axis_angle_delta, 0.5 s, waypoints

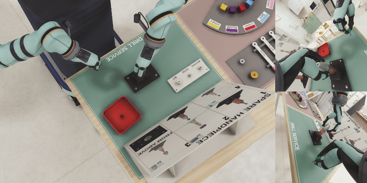R 389 -86 77, 4 3 -100, 83 55 5, 2, tips 12 28 104, 13 48 105, 6 38 53. L 494 43 105, -1 1 -100, -52 86 2, 29, tips 13 -18 104, 20 -60 105, 5 -60 105. Base. Camera 835 -232 1234, -24 18 -95, 58 82 1

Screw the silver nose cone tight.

right position: 0.0 0.0 0.0; gripper: 0.0; thumb: 0.1 0.9 -0.2; index: 0.1 -0.8 -0.3; middle: 0.0 0.0 0.0
left position: 0.1 -0.1 0.0; rotation: -0.01 -0.01 1.00 63.3; thumb: 0.0 0.0 0.0; index: 0.0 0.0 0.0; middle: 0.0 0.0 0.0
base: 0.0 0.0 0.0
